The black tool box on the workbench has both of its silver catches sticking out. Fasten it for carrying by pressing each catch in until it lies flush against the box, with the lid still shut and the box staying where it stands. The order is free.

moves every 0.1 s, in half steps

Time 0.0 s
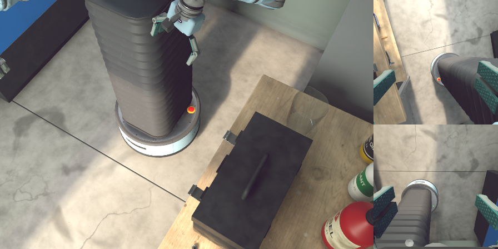C562 R342740432500600500414500551120e371701481 L492705421469595494430482569120e559676446

hold
R500502500 L500502500
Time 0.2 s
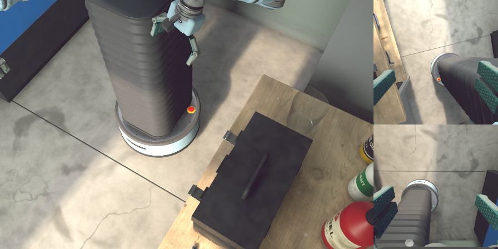C562 R342740432500600500414500551120e371701481 L492705421469595494430482569120e559676446

R500512500e500512500 L500512500e500512500
R500524500e500526500 L500524500e501524501
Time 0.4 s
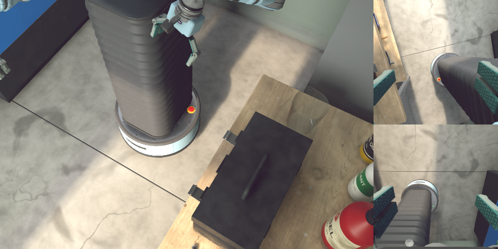C562 R342741432500600500414500551120e371702481 L492706420469595494430482569120e559677446

R500536500e500540500 L501538501e501538501
R500546500e500546500 L501546501e499550499
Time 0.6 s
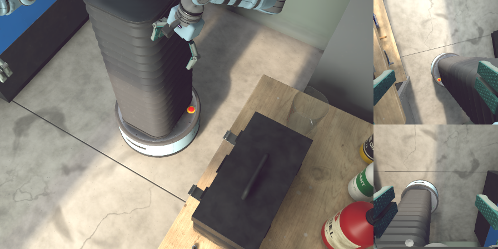C562 R342746432500600500414500551120e371706481 L492711420469595494430482569120e559681446

R500556500e500552500 L501556501e497558494
R500558500e501554501 L501558501e497558494
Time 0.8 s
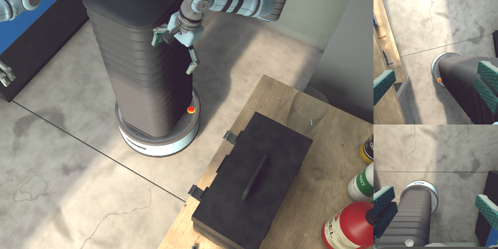C562 R342752432500600500414500551120e371711481 L491717420470595494430482569120e558687445

R500552500e501552501 L501554501e499552499
R500544500e500548500 L501546501e500546500
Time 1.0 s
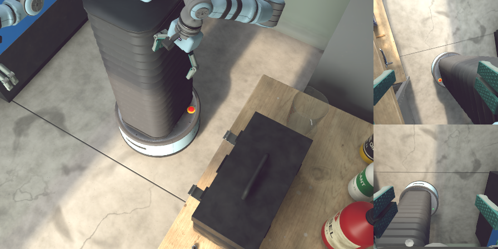C562 R342758431500600500414500551120e371717481 L491723420470595494430482569120e558693445

R501546501e500548500 L503546503e500546500
R501544501e500546500 L503546503e500546500
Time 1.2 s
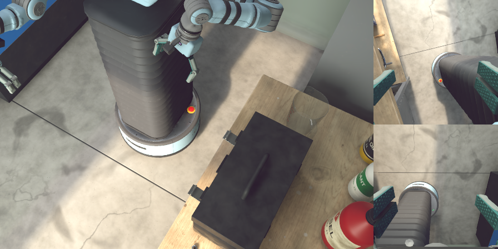C562 R342763432500600500414500551120e371722481 L492727421470595494430482569120e558698445

R499546501e500546500 L501548501e500546500
R499544501e500544500 L501546501e500546500
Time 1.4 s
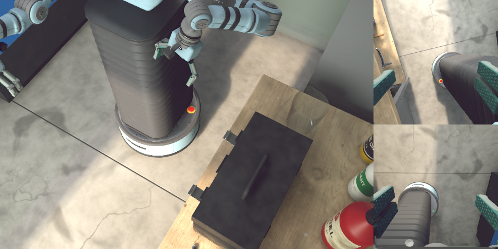C562 R342767432500600500414500551120e371727481 L492732421470595494430482569120e558703445

R500548500e500548500 L501548501e500546500
R500548500e500548500 L501548501e500548500
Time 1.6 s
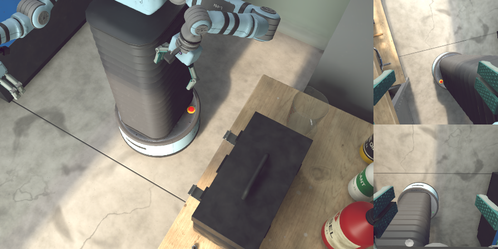C562 R342772432500600500414500551120e371732481 L491737421470595494430482569120e558708445

R500546500e500546500 L501546501e500546500
R500544500e500546500 L501544501e500546500
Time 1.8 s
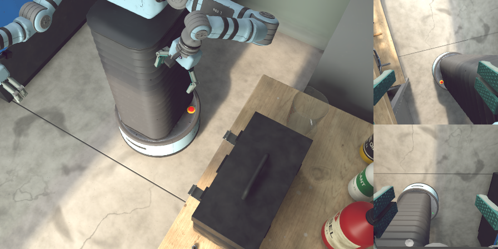C562 R342777432500600500414500551120e371737481 L492742421470595494430482569120e558713445

R500538500e500542500 L501538501e502540504
R500528500e499534499 L501528501e503526506
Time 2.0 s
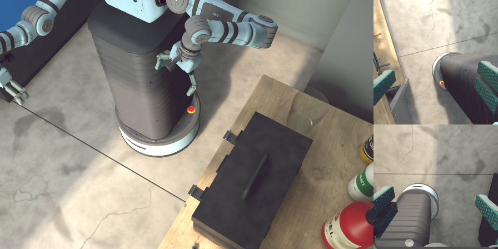C562 R342781431500600500414500551120e371741481 L492746421469595494430482569120e559717446

R500516500 L500518500e502514504
hold
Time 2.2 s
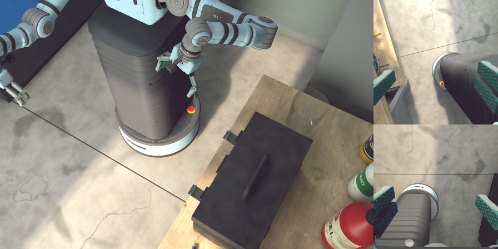C562 R342782431500600500414500551120e371744481 L492747421469595494430482569120e559719446

hold
R500502503
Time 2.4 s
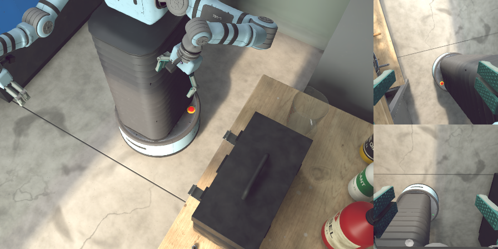C562 R342782431500600500414500551120e371743481 L492747421469595494430482569120e559719446

L500500500
hold
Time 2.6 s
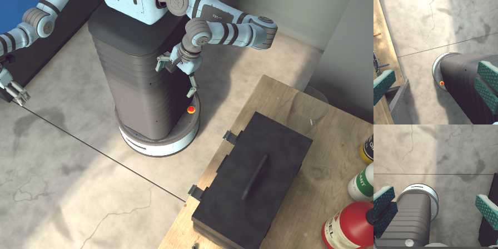C562 R342782432500600500414500551120e371744481 L492747421469595494430482569120e559719446

L504500498500498497500e506474514
L512502492497496492500e509422532
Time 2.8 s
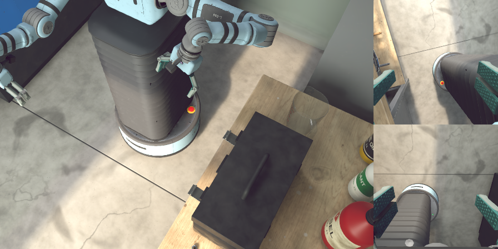C562 R342782432500600500414500551120e371744481 L492747420471595493429483569120e559717447

R500500500 L523502480493494480500
L535500467490492472500
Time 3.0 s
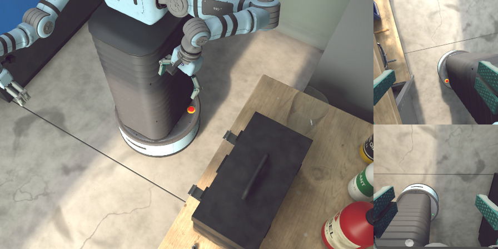C562 R342782432500600500414500551120e371744481 L495748418479597491427491567120e559704452

L545500457489490468500
L553504451487488467500
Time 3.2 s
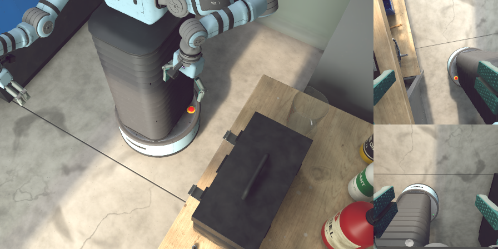C562 R341782432500600500414500551120e371744481 L500748413491599486424502565120e556693455

L556506451487488467500
L559508450488488465500
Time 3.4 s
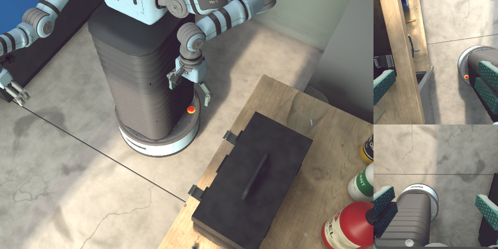C562 R342782432500600500414500551120e371744481 L506749408503598482422514561120e553689454

L560510452488488465500
L560514452488490465500
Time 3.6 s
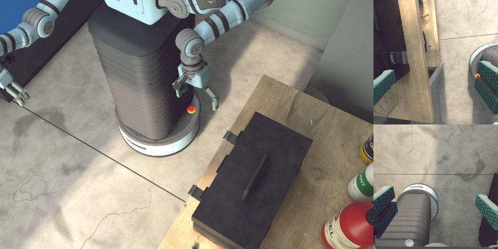C562 R342782432500600500414500551120e371744481 L512750403516597479422525557120e550685453

L561518453487490464500
L561522453487488464500
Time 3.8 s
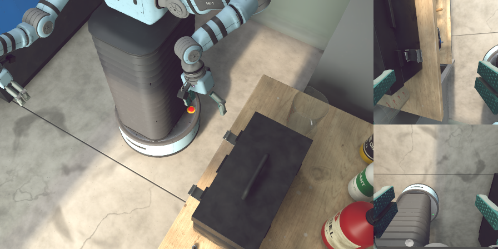C562 R342782432500600500414500551120e371744481 L518752398528593477424537554120e547685450

L557526458487488464500
L556530462487488464500
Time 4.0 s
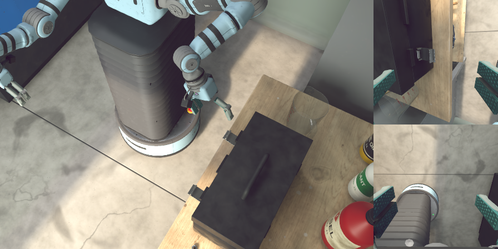C562 R342782432500600500414500551120e371744481 L525755393541588475427548548120e544685447

L549532469488490465500
L539530478489492471500
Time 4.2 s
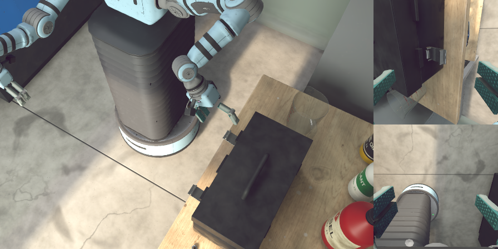C562 R342782432500600500414500551120e371744481 L529759390552581473431558544120e541685443

L526524486490494478500
L513512495
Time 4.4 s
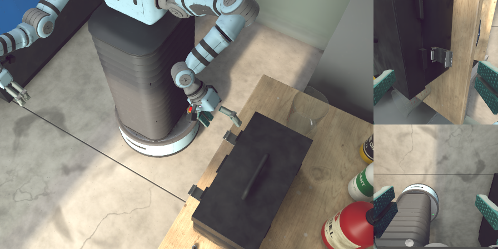C562 R342782431500600500414500551120e371744481 L532761389558577472435564541120e538686439

hold
hold
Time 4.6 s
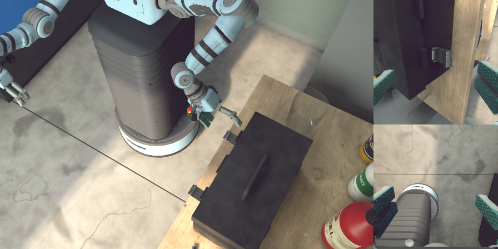C562 R342782432500600500414500551120e371744481 L532761389558577472435564541120e538686439

hold
L519518488495498490500
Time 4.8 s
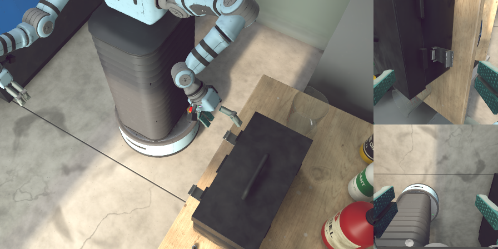C562 R342782432500600500414500551120e371744481 L532761389558576471435564540120e538686439

L540534477489498479500
L547538472486498477500
